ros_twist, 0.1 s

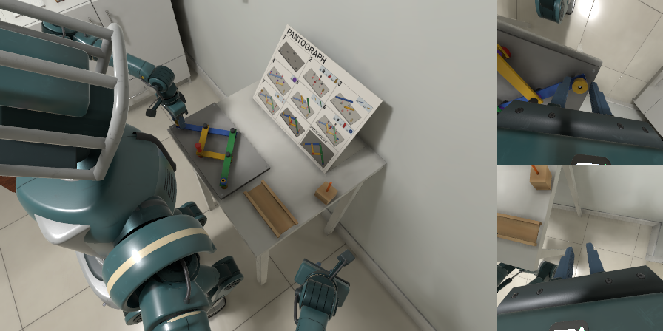R 343 -366 115, 46 20 -87, 42 -91 1, 24. L 283 326 52, 1 1 -100, -12 99 0, 37. Base. Camera 119 -406 928, 26 43 -87, 82 -57 -4

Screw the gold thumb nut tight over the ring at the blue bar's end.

right_twist: {linear: {x: 0.000, y: 0.000, z: 0.000}, angular: {x: 0.00, y: 0.00, z: 0.00}}
right_gripper: {position: 0.024}
left_twist: {linear: {x: 0.001, y: 0.001, z: 0.000}, angular: {x: -0.07, y: 0.05, z: 2.11}}
left_gripper: {position: 0.037}
cmd_vel: {linear: {x: 0.000, y: 0.000}, angular: {z: 0.00}}
